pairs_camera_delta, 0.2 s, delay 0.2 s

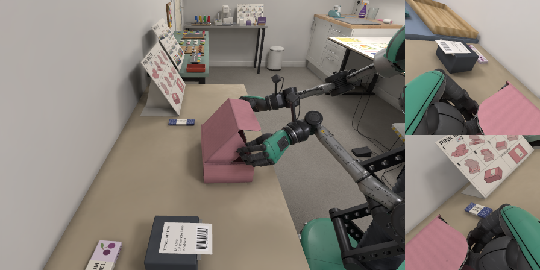R 114 -78 912, -79 61 -8, -46 -49 74, 0, tips 14 40 124, 20 57 126, 4 54 125, -12 57 120, -27 51 109. L 121 47 723, -82 22 52, 37 -49 79, 0, tips 16 -37 124, 20 -53 126, 5 -50 123, -13 -54 120, -28 -49 110. Base. Camera 560, 0 -84 -55

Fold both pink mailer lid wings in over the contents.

R: position x=-1 y=+3 z=-1 rotation rx=-0.2 ry=-0.1 rz=-0.9 thumb thumb_x=+2 thumb_y=+17 thumb_z=-7 index index_x=+0 index_y=-15 index_z=-6 middle middle_x=+0 middle_y=-4 middle_z=-2 ring ring_x=+0 ring_y=-1 ring_z=+0 little little_x=+0 little_y=+0 little_z=+0 | L: position x=-3 y=+0 z=+0 rotation rx=+0.0 ry=+0.8 rz=-0.1 grip=+3 thumb thumb_x=+0 thumb_y=+3 thumb_z=+0 index index_x=+0 index_y=-4 index_z=+0 middle middle_x=+0 middle_y=-3 middle_z=+0 ring ring_x=+0 ring_y=-3 ring_z=+0 little little_x=+0 little_y=-3 little_z=+0 | base forward=+0 left=+0 turn_left=+0.0
